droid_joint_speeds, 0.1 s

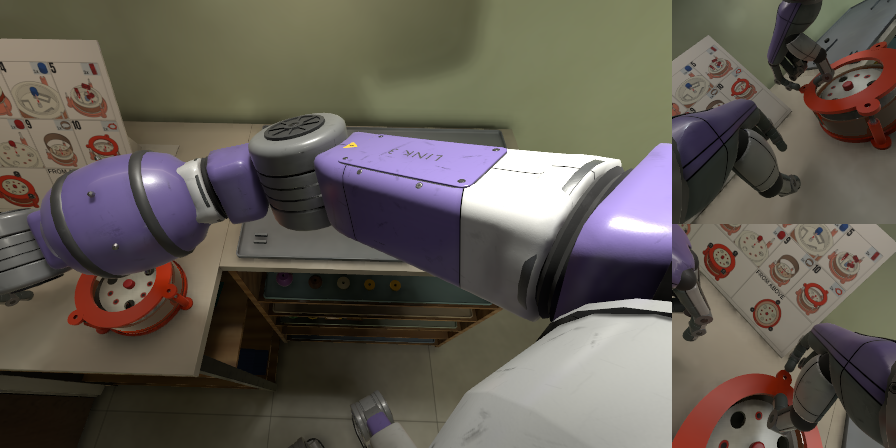R joints 85 -10 -89 69 24 -90 95, 506 155 65, 3 -3 -100, 97 -23 3, 20, tips 17 22 108, 18 69 109, 6 45 62, -10 43 56. L joints 81 64 -84 77 136 -40 -79, 516 299 58, 11 -18 -98, -52 83 -21, 22, tips 15 -21 124, 15 -72 125, 6 -43 74, -10 -40 66. Torso joints 463. Base. Head -29 60. Camera 130 -33 534, 44 -25 -86, -49 -87 0

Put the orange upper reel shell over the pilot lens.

[-0.01, -0.02, 0.02, -0.05, 0.02, 0.03, -0.02, 0.95, 0.000, 0.000, 0.000, 0.000, 0.000, 0.000, 0.000, 0.000, 0.000, 0.000, 0.000, 0.000, 0.00, 0.00, 0.00, 0.00, 0.00, 0.00, 0.00, 0.78, 0.000, 0.000, 0.000, 0.000, 0.000, 0.000, 0.000, 0.000, 0.000, 0.000, 0.000, 0.000, 0.000, 0.000, 0.000, 0.00, 0.00, 0.00]
